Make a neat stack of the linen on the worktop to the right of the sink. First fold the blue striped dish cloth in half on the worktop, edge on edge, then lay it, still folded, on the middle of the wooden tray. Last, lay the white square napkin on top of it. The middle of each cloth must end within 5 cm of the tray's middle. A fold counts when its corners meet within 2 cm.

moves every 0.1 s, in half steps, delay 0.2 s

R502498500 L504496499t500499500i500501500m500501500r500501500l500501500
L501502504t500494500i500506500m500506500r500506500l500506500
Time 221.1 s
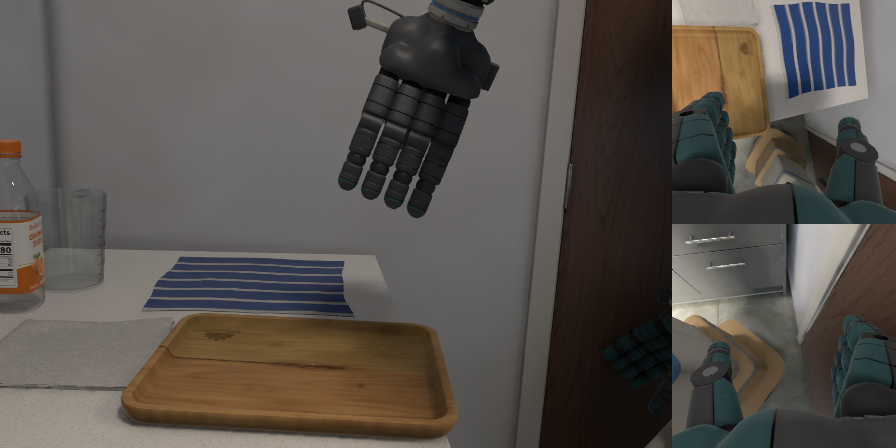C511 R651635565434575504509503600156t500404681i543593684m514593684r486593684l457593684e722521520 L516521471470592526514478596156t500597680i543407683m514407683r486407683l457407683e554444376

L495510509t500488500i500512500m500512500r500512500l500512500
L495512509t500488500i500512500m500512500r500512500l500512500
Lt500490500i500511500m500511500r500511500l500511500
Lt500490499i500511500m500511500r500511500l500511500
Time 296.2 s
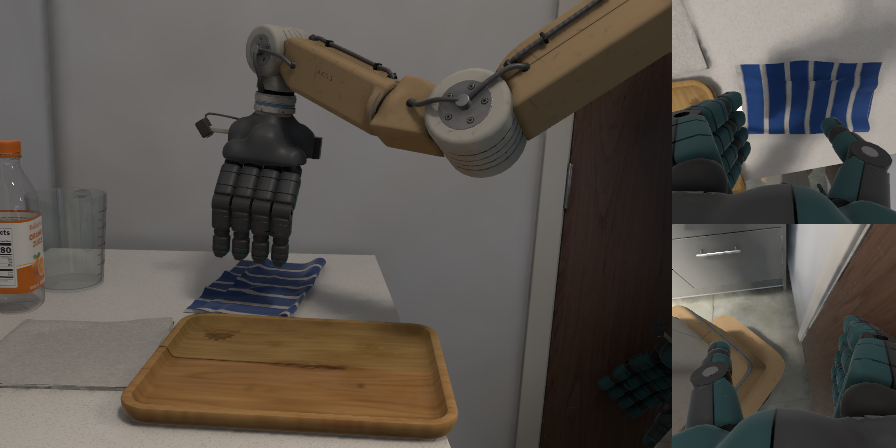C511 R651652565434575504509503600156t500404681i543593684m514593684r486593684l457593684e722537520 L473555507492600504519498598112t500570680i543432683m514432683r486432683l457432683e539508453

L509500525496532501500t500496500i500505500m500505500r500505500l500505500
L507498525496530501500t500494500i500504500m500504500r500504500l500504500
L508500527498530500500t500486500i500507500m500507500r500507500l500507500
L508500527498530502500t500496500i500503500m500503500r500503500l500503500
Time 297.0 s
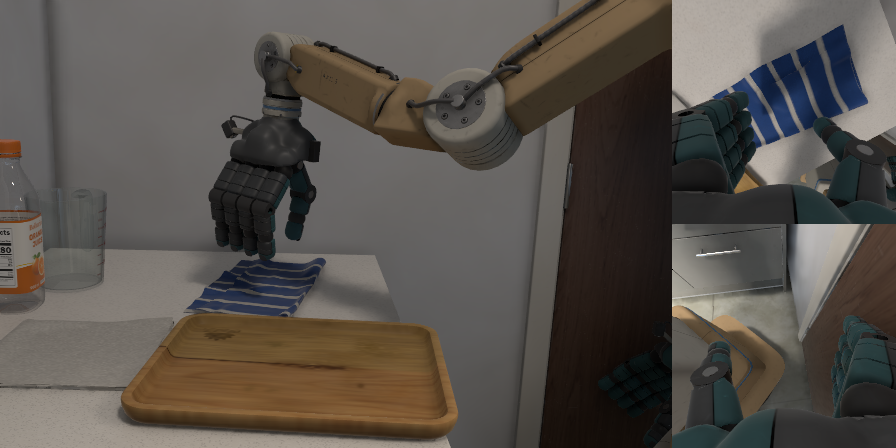C511 R651652565434575504509503600156t500404681i543593684m514593684r486593684l457593684e722537520 L475557519494600503562501579090t500558681i543442684m514442684r486442684l457442684e540506464

L509500525498530502500t500498500i500505500m500505500r500505500l500505500
L509500525498530502500t500499500i500505500m500505500r500505500l500505500
L507500525498530500500i500505500m500505500r500505500l500505500
L507500525498530500500t500496500i500505500m500505500r500505500l500505500
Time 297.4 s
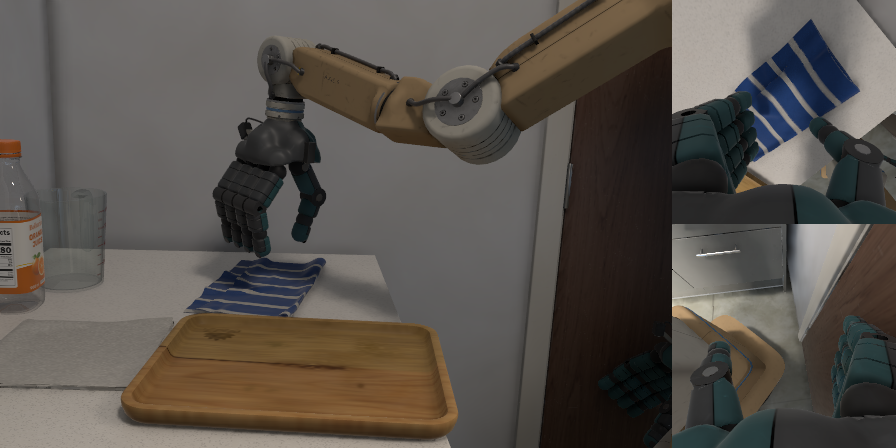C511 R651652565434575504509503600156t500404681i543593684m514593684r486593684l457593684e722537520 L476558525494600503578503562080t500552680i543447684m514447684r486447684l457447684e541506469

L507500525498530500500t500496500i500505500m500505500r500505500l500505500
L508500527498532500500t500495500i500505500m500505500r500505500l500505500
L508498527498532502500t500495500i500505500m500505500r500505500l500505500
L507500523498530502500t500495500i500505500m500505500r500505500l500505500
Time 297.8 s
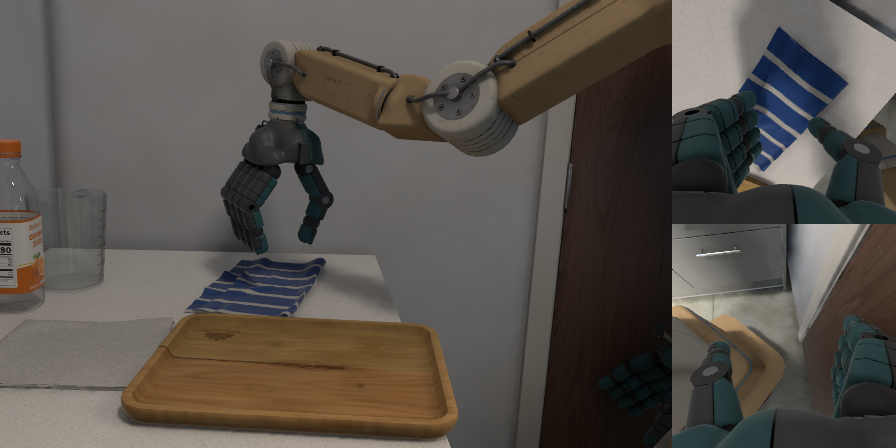C511 R651652565434575504509503600156t500404681i543593684m514593684r486593684l457593684e722537520 L477559531495600503591503541071t500549680i543452684m514452684r486452684l457452684e542503474

L507500525498530500500t500495500i500505500m500505500r500505500l500505500
L507500525498530500500t500495500i500505500m500505500r500505500l500505500
L507502523498530502500t500495500i500505500m500505500r500505500l500505500
L509504521498528500500t500495500i500505500m500505500r500505500l500505500
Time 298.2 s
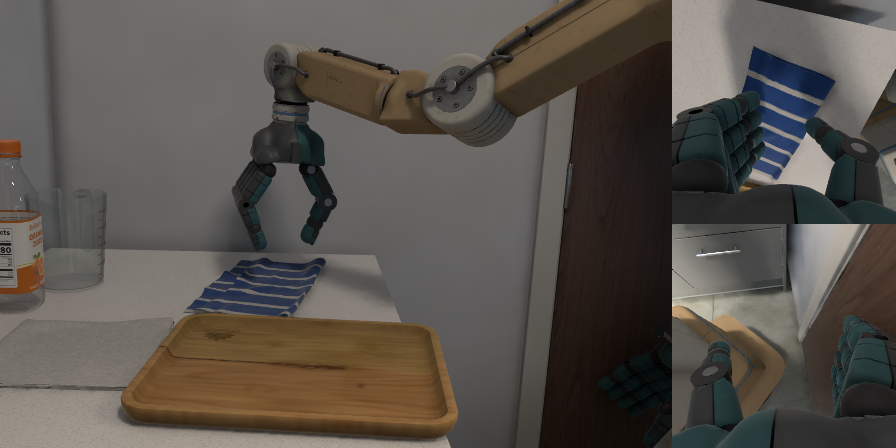C511 R651652565434575504509503600156t500404681i543593684m514593684r486593684l457593684e723537520 L478560537496600502598504518061t500545681i543458684m514458684r486458684l457458684e542501480

L508512519498524498500t500495500i500506500m500506500r500506500l500506500
L508516517498522500500t500495500i500506500m500506500r500506500l500506500
L509526509498518498500t500495500i500506500m500506500r500506500l500506500
L509532505498512496500t500494500i500506500m500506500r500506500l500506500
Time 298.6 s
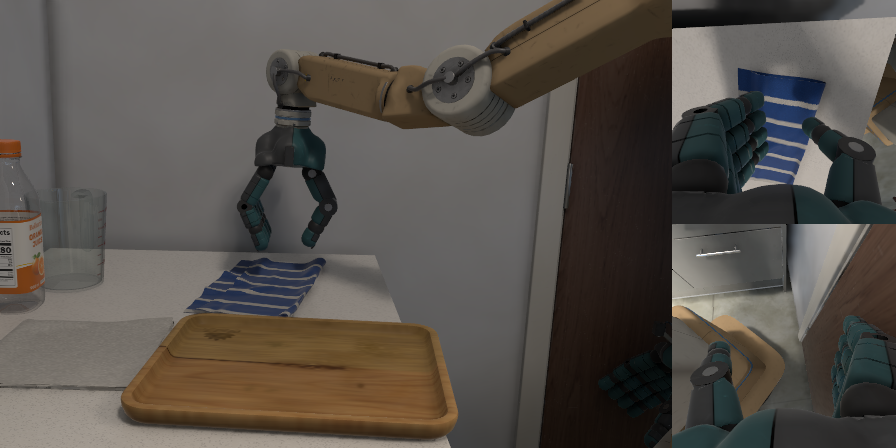C511 R651652566434575504509503600156t500404681i543593684m514593684r486593684l457593684e723537520 L479563541497600501600504498050t500540681i543464684m514464684r486464684l457464684e543498485

L506526501500508498500t500494500
L506516499500504500500t500497499i500502499m500502499r500502499l500502499
L504506498500502500500t500490498i500504499m500504499r500504499l500504499
Lt500497500i500501500m500501500r500501500l500501500
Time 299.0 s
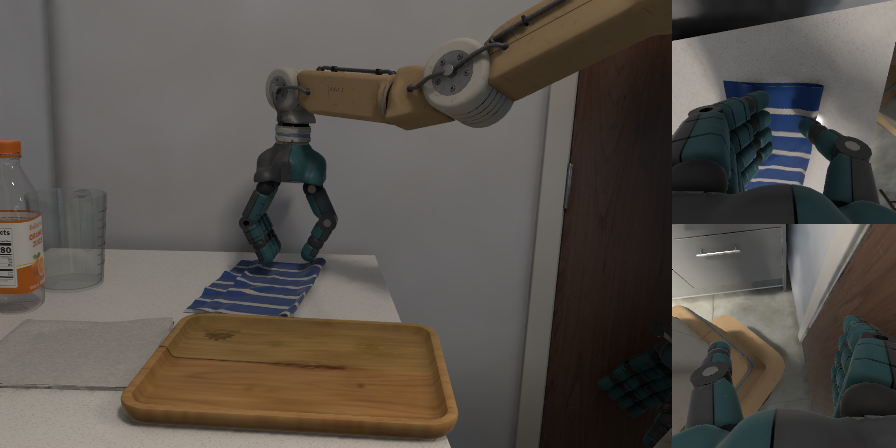C511 R651652566434575504509503600156t500404681i543593684m514593684r486593684l457593684e723537520 L480570542499600500600501491039t500535681i543470684m514470684r486470684l457470684e543496488

Lt500493499i500503500m500503500r500503500l500503500
Lt500502500i500499500m500499500r500499500l500499500
Li500499500m500499500r500499500l500499500
hold
L503496496
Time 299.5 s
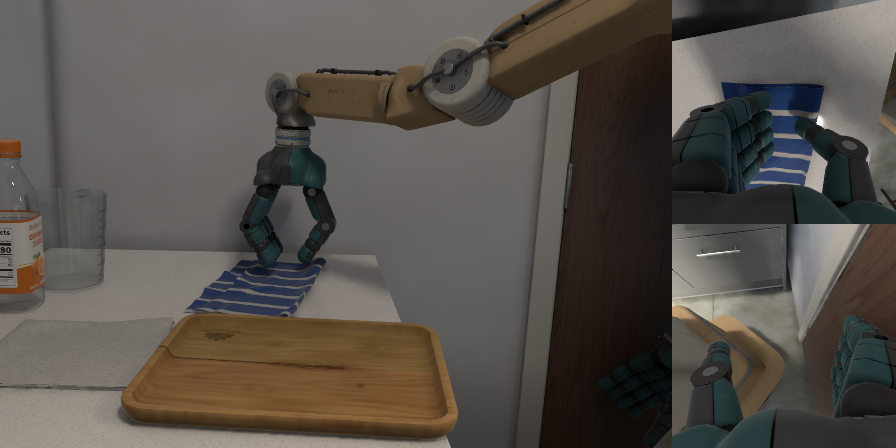C511 R651652565434575504509503600156t500404681i543593684m514593684r486593684l457593684e723537520 L480570543499600500600501490033t500530680i543472683m514472683r486472683l457472683e543496488

hold
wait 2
L504498498
L504502498
L504504498
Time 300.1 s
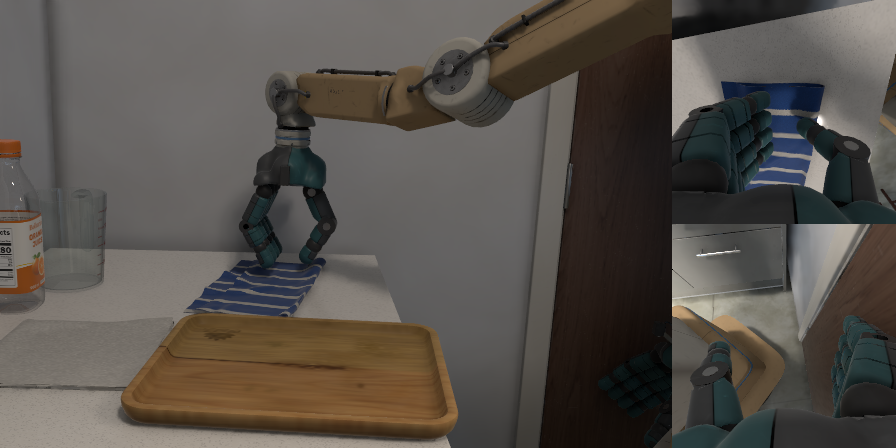C511 R651652566434575504509503600156t500404681i543593684m514593684r486593684l457593684e723537520 L480570542499600500600501490036t500533680i543471683m514471683r486471683l457471683e543496488

L504504498
L504506498
L504506498
L504506498
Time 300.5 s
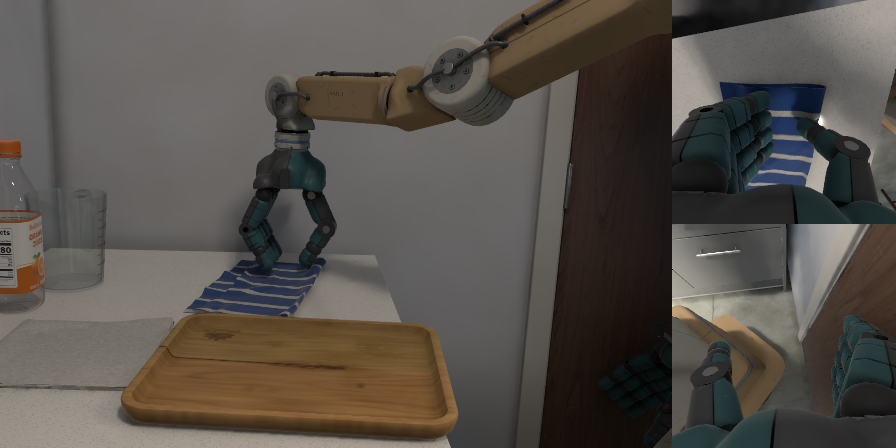C511 R651652566434575504509503600156t500404681i543593684m514593684r486593684l457593684e723537520 L480572542499600500600501491036t500533680i543471683m514471683r486471683l457471683e543495488

L505506495
L505506495
L503496496t500500501
hold
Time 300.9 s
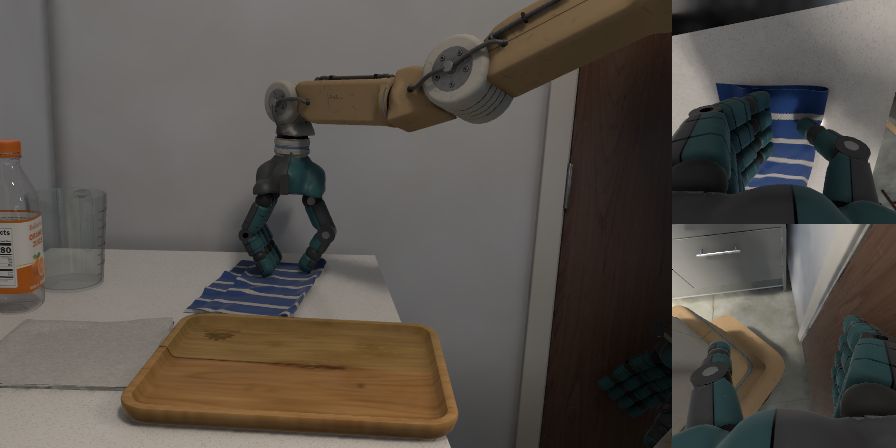C511 R651652566434575504509503600156t500404681i543593684m514593684r486593684l457593684e723537520 L480574542499600500600501490036t500533680i543471683m514471683r486471683l457471683e543495489

L504496498
hold
hold
hold
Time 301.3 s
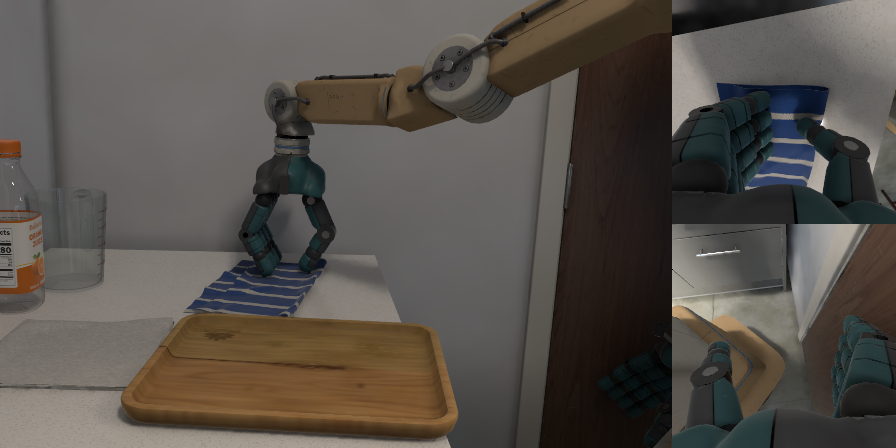C511 R651652566434575504509503600156t500404681i543593684m514593684r486593684l457593684e722537520 L480574542499600500600501491036t500533680i543471683m514471683r486471683l457471683e543495489

hold
L504498498
L504500498t500503500i500497500m500497500r500497500l500497500
L502500498
L498500496t500504500
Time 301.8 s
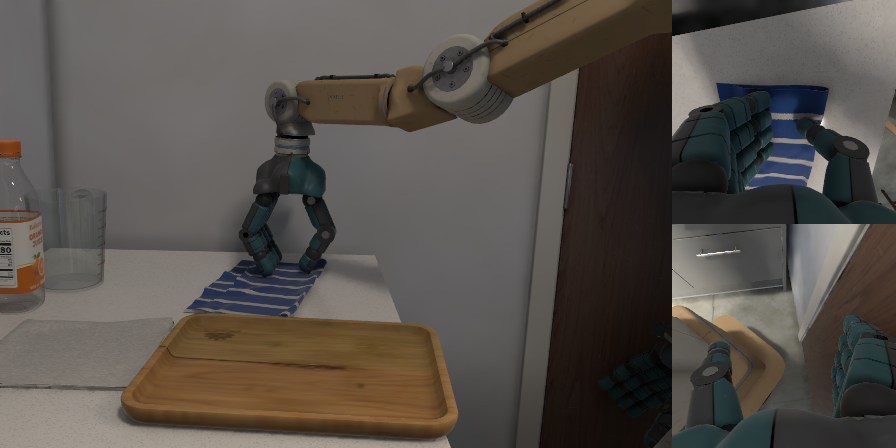C511 R651652565434575504509503600156t500404681i543593684m514593684r486593684l457593684e723537520 L480574542499600500600501490036t500533680i543470683m514470683r486470683l457470683e543495489

L498500496t500507500i500496500m500496500r500496500l500496500
L498500496i500497500m500497500r500497500l500497500
L498500496t500509500i500495500m500495500r500495500l500495500
L498500496t500507500i500497500m500497500r500497500l500497500
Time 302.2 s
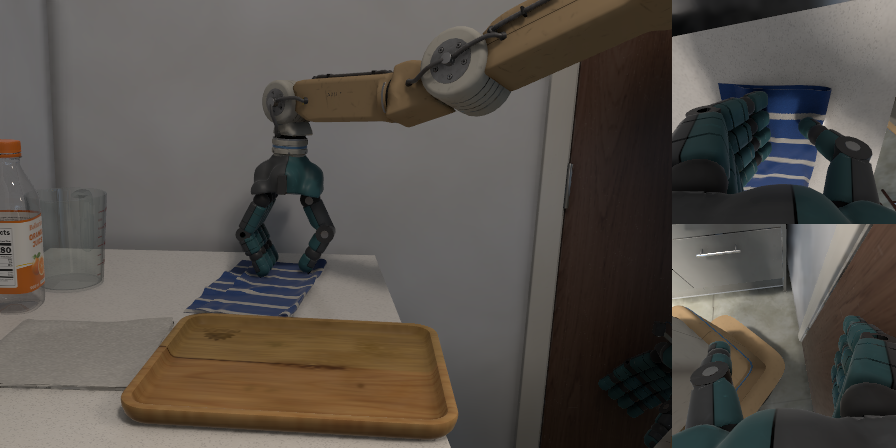C511 R651652566434575504509503600156t500404681i543593684m514593684r486593684l457593684e722537520 L479574542499600500600501490045t500537680i543466683m514466683r486466683l457466683e542492490

L498500496t500510500i500494500m500494500r500494500l500494500
L498500496i500497500m500497500r500497500l500497500
L499500496t500511500i500494500m500494500r500494500l500494500
L499500496i500496500m500496500r500496500l500496500
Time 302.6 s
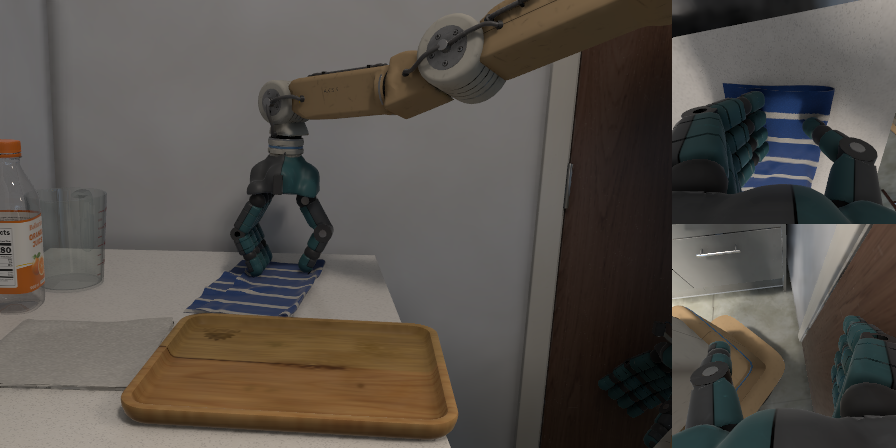C511 R651652566434575504509503600156t500404681i543593684m514593684r486593684l457593684e722537520 L477574543500600500600500490057t500544680i543461683m514461683r486461683l457461683e541487493

L499498496501500504500t500512500i500492500m500494500r500494500l500494500
L501500496
Li500496500
Lt500505501
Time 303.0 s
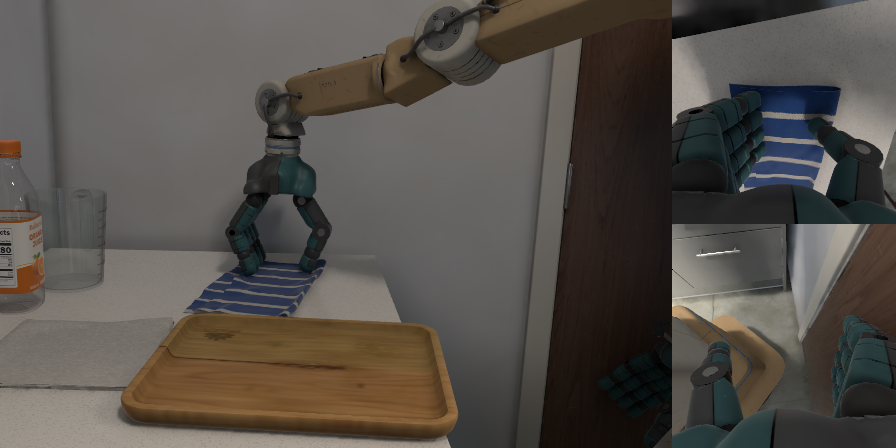C511 R651652566434575504509503600156t500404681i543593684m514593684r486593684l457593684e722537520 L476574543499600500600502490071t500552680i543456683m514456683r486456683l457456683e540482495

Lt500499501i500501500m500501500r500501500l500501500
Lt500492500i500503500m500503500r500503500l500503500
L505500495t500485499i500505499m500506499r500506499l500506499e505512495
Lt500482498i500506499m500506499r500506499l500506499e503514494
L503496496502500504500t500487499i500505500m500505500r500505500l500505500e501522490
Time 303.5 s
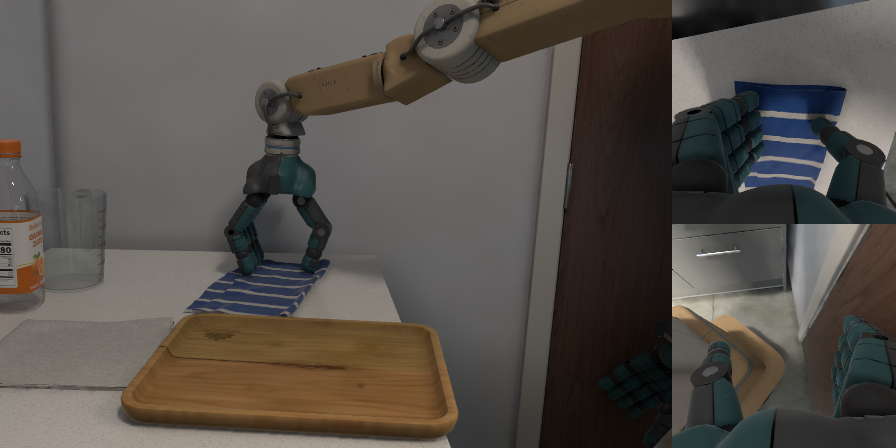C511 R651652566434575504509503600156t500404681i543593684m514593684r486593684l457593684e723537520 L476574543499600500600501490070t500552680i543456683m514456683r486456683l457456683e540482495

L505482495503498506500t500493500i500504500m500504500r500504500l500504500e506552471
L509468493503496506500i500504500m500504500r500504500l500504500
L511462489505490505500i500503500m500503500r500503500l500503500
L507450477506472503500t500502501i500500501m500500501r500500501l500500501
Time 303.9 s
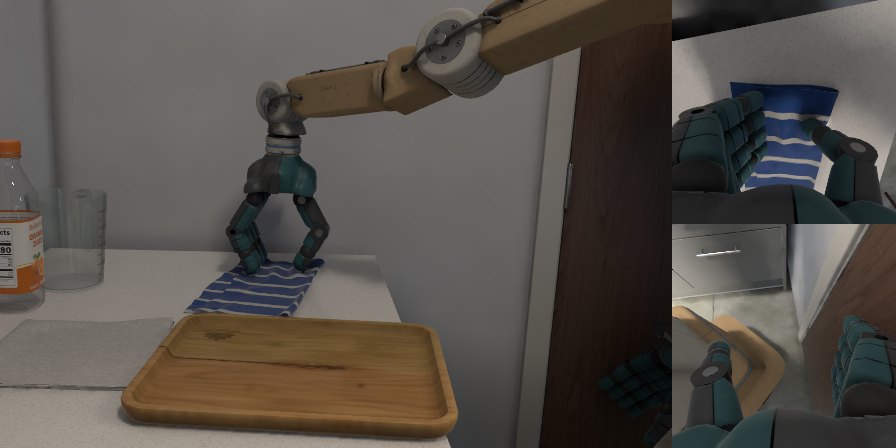C511 R651652566434575504509503600156t500404681i543593684m514593684r486593684l457593684e722537520 L476572543497600501600503491051t500539679i543462683m514462683r486462683l457462683e542493489

L506446465508454501500t500504501i500497501m500497501r500497501l500497501
L500460456506444501500t500508501i500493500m500493500r500493500l500493500
L496480450504442498500t500504501i500496500m500496500r500496500l500496500
L494486450503440496500t500504501i500496500m500496500r500496500l500496500
